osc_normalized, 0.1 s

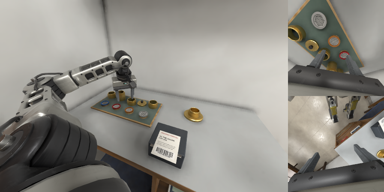R 306 -152 302, 0 0 -100, 0 100 0, 110. L 323 520 102, 6 19 -98, -95 32 0, 66. Base. Head 52 29. Camera 96 71 388, 54 68 -49, 78 -62 0

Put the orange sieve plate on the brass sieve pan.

[0.000, 0.000, 0.000, 0.000, 0.000, 0.000, -1.00, 0.008, -0.014, -0.020, 0.001, 0.001, 0.112, -0.19, 0.000, 0.000, 0.000, 0.000, 0.000]
